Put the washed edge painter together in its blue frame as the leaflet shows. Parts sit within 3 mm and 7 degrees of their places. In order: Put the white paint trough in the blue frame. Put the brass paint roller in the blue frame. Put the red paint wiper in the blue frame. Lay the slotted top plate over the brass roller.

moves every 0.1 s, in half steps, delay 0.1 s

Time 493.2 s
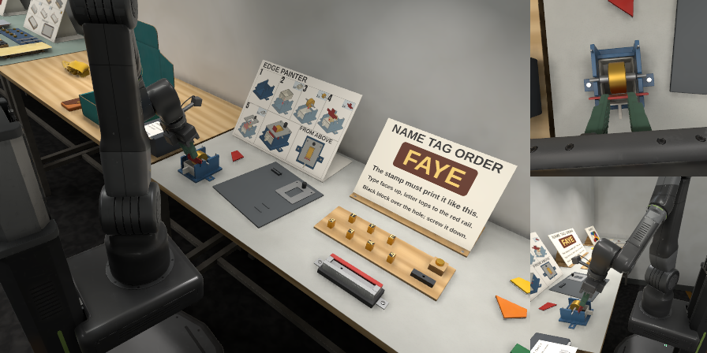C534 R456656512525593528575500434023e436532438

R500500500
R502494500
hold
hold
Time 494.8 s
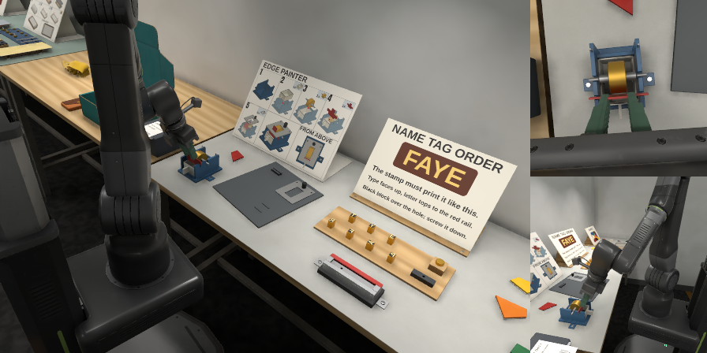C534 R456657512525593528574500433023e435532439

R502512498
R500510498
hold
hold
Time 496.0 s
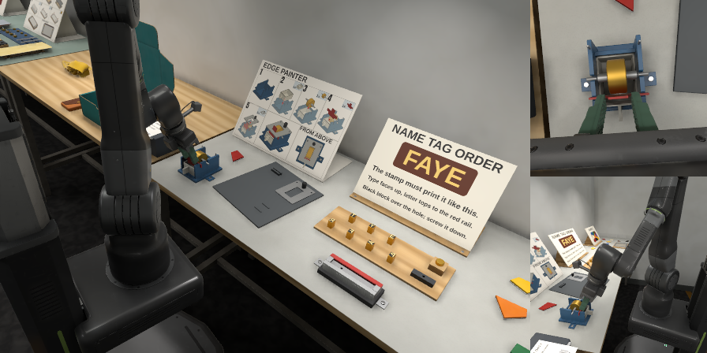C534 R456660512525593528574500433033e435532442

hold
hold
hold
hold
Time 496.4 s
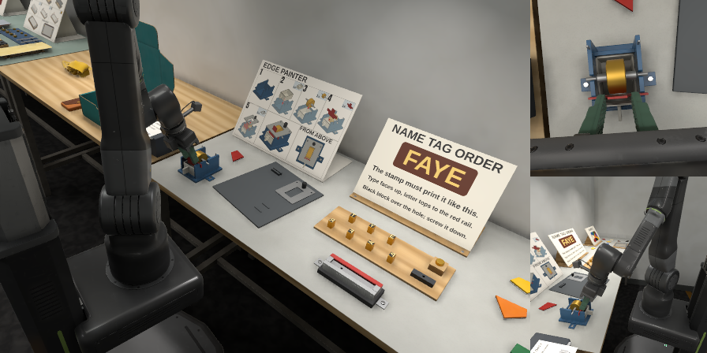C534 R456660512525593528574500433033e435532442

hold
hold
hold
hold
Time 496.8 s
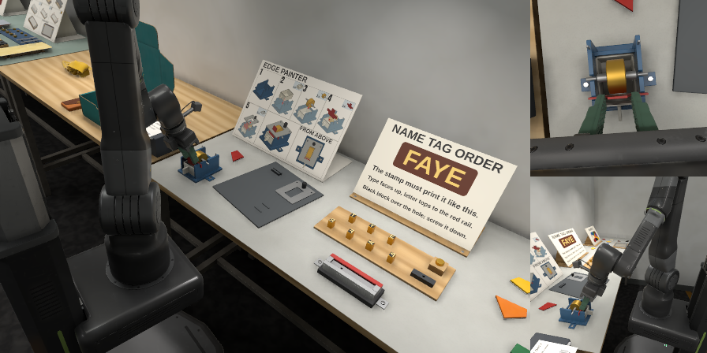C534 R456660512525593528574500433033e435532442

hold
R500484500
R502466500
R516452497
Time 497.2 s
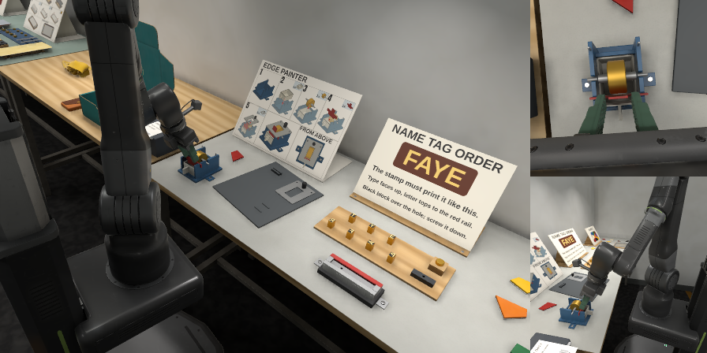C534 R456659512525593528574500433033e435532441

R536448493
R566460491
R589476489500500500507
R603492488
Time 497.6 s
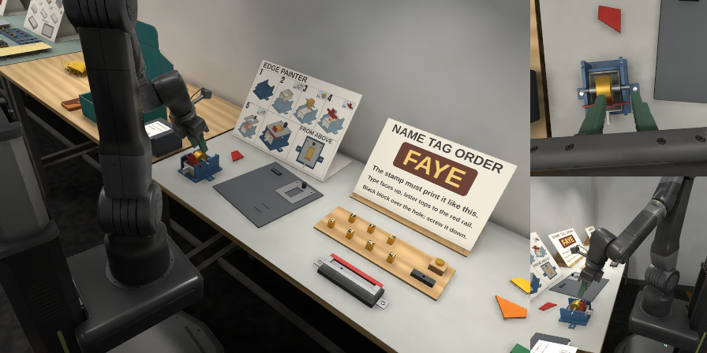C534 R466649510525593528574500433033e437531430

R607498486500498500500
R609500486
R609500486
R609500486
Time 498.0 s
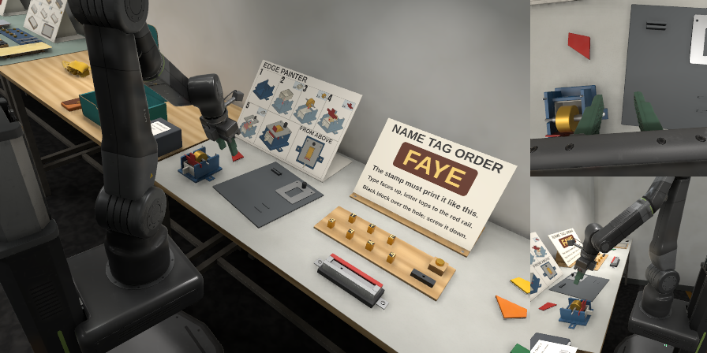C534 R488648508524593529575501434040e439531432

R609500486498500498500
R611502486
R609504486500498498500
R609510486
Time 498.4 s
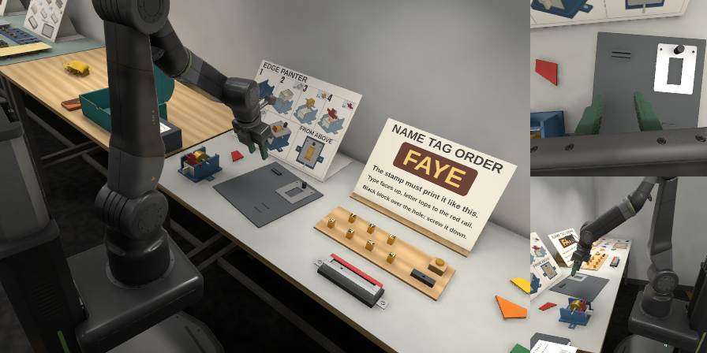C534 R511648505524593528576500435040e446532440

R607518486
R601528487
R591534487
R573538489
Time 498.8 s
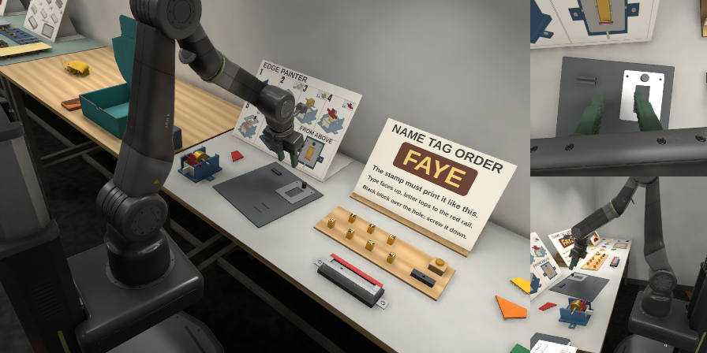C534 R533653502524593529576500435040e459536448

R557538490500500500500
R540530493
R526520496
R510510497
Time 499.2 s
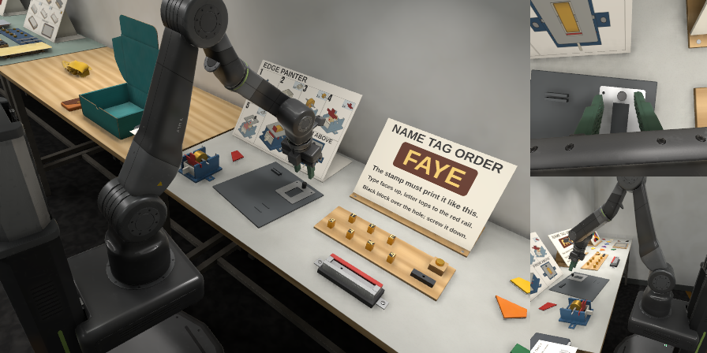C534 R544660500523593529576501435040e471540454

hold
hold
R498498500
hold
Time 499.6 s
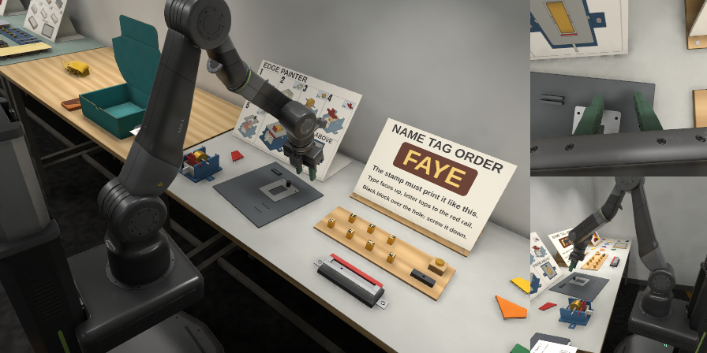C534 R546661500524593529576500435040e472541455

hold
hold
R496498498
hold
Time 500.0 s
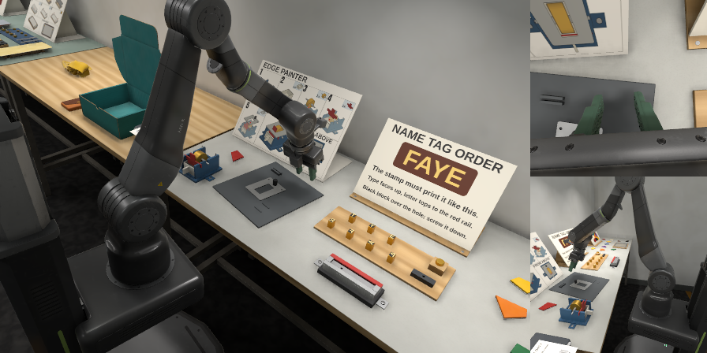C534 R546661500524593529576500435040e472541455

hold
hold
R484498501500498500500
R466498502
R446498504498496500500
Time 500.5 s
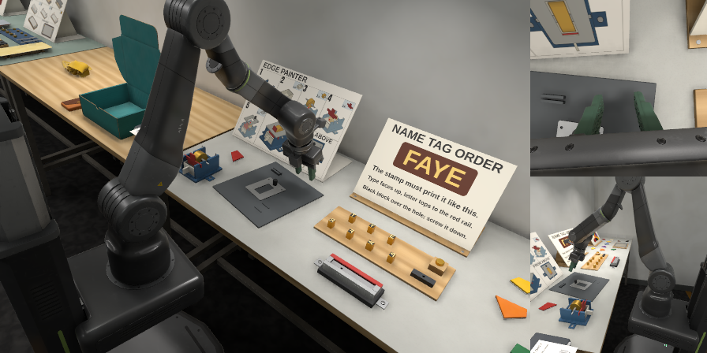C534 R544661500524593529576500436040e472541454

R432500503498494500500
R426500503500494500500
R428498503500496500500
R444498504498496500500
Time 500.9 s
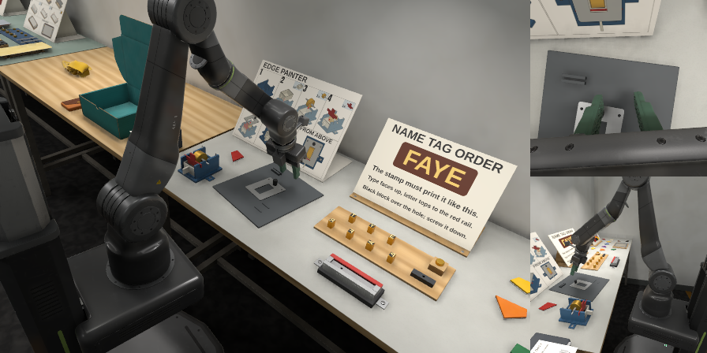C534 R531661502523593529579500438040e464538453

R460500503
R480500501
hold
hold
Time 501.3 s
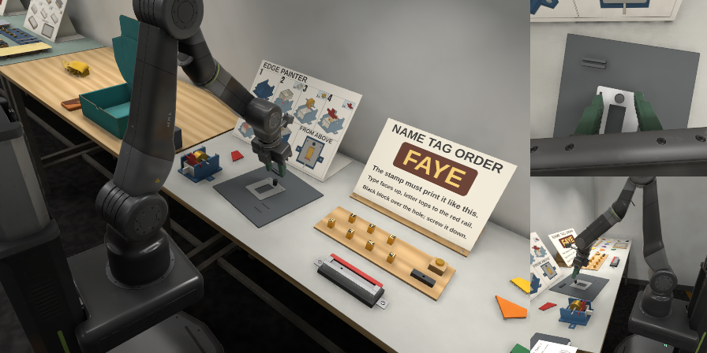C534 R522661502522593528580499440040e459537451

hold
R500500498
hold
R500500498
R500500498
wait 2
R500516498
R500534498
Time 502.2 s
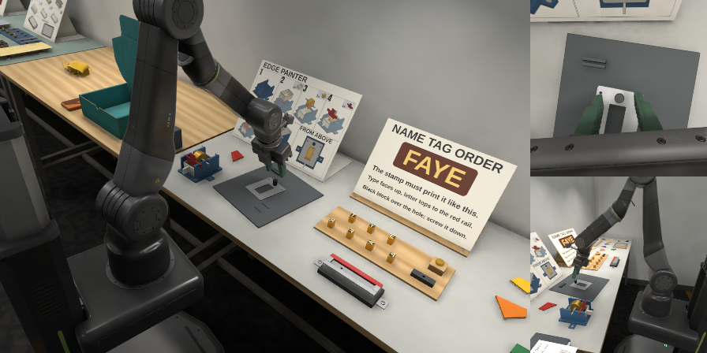C534 R523661502522593528580499440040e460537451

R500538498
R500532498
R500526498502500500500
R498520500
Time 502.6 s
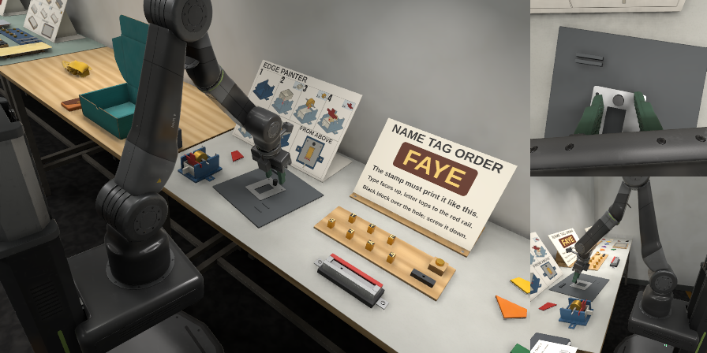C534 R523668502522593528580500440040e464539456

R498510500
hold
hold
hold
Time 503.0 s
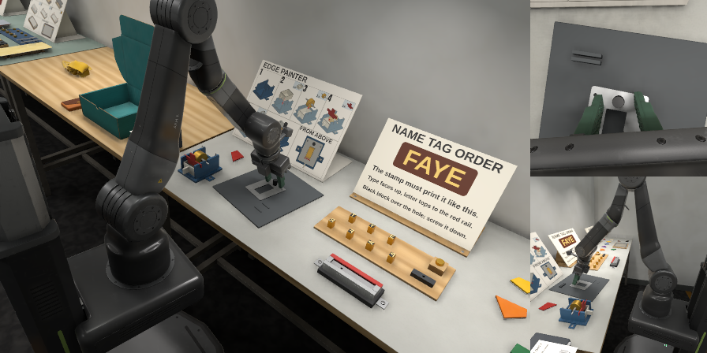C534 R523671502522593529580500440040e465540458

hold
hold
hold
hold
R500498500500500500460
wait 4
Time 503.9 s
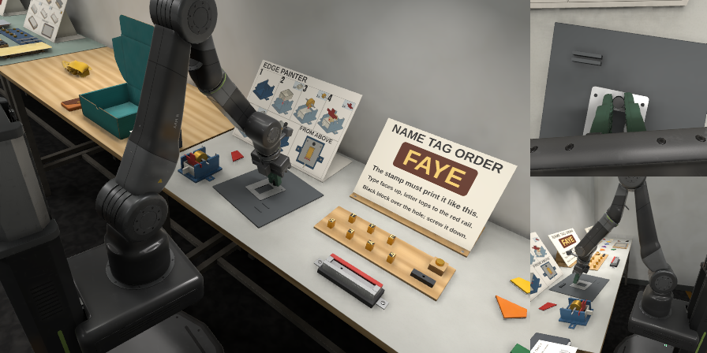C534 R523671502522593529580500440014e465540458

hold
R498492498
R498478498
R498458498
R500440498
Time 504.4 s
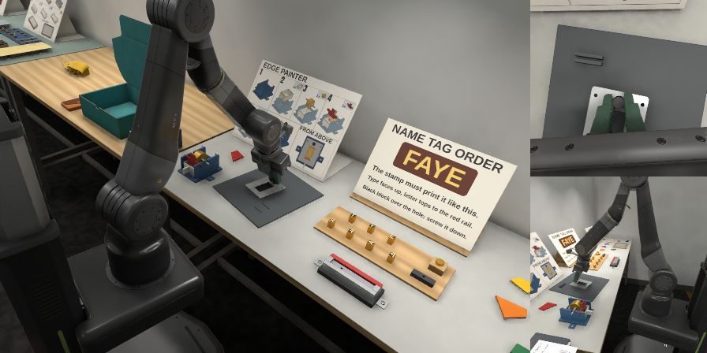C534 R523668502522593529580500440014e464539457

R492424503500498500500
R477412510500494500500
R451420520500492500500
R424444530500490500500
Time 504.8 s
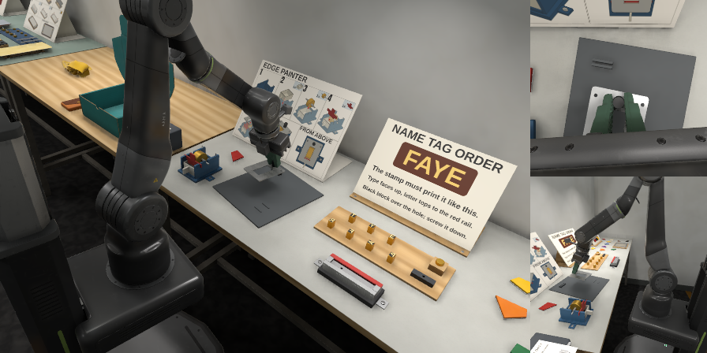C534 R519652504521593529581500442014e455535447

R405472539500490500500
R397488544500488502500
R393498542500488502500
R393500542502488502500
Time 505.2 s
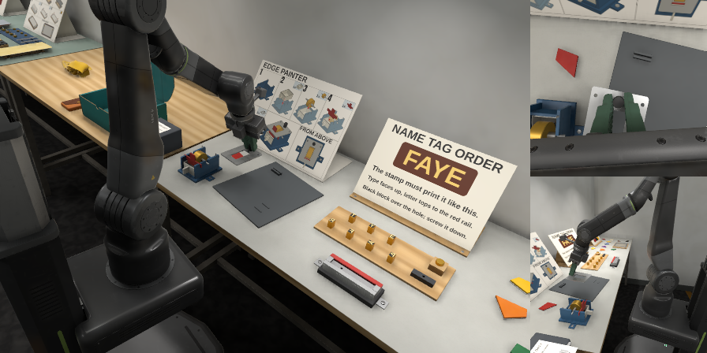C534 R500646512519593531585500448014e445532440

R395502542502488502500
R399502542500490502500
R409506539500492500500
R424512532502494500500
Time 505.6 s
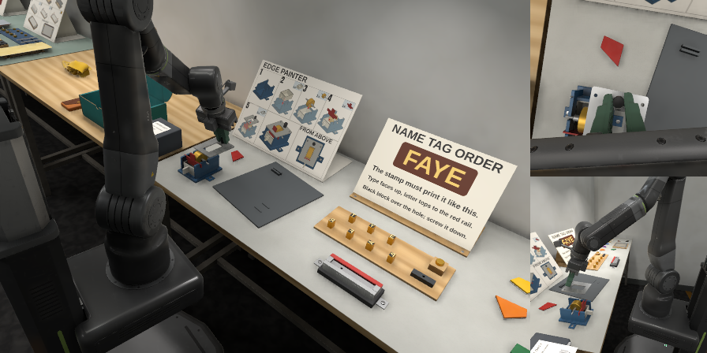C534 R478646521517593532589500454014e440532438

R445520522502496502500
R471526510500498502500
R488522505
R496512500
